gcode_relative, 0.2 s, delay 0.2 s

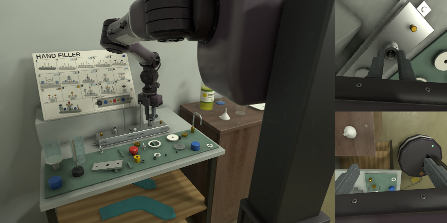R 420 -332 362, -1 0 -100, -96 -26 1, 110. L 571 154 80, 0 0 -100, -68 -73 0, 22. Camera -404 382 531, 88 -28 -39, -31 -95 1

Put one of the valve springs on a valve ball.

T2 G91 G1 X-8.6 Y3.5 Z39.8 A0.0 B0.0 C0.0 S29.6
